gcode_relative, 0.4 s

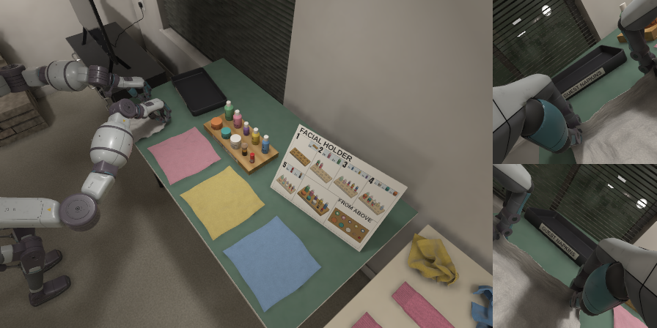R 972 -89 37, 26 4 -96, 95 16 27, 0, tips 17 53 153, 28 63 155, 6 66 155. L 973 97 38, 26 -4 -97, -95 17 -26, 0, tips 20 -50 153, 31 -64 155, 5 -62 154. Base. Camera 664 -1179 1054, 36 48 -80, 79 -61 -1

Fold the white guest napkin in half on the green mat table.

T1 G91 G1 X8.3 Y0.7 Z12.1
T2 G91 G1 X7.3 Y-1.2 Z12.1
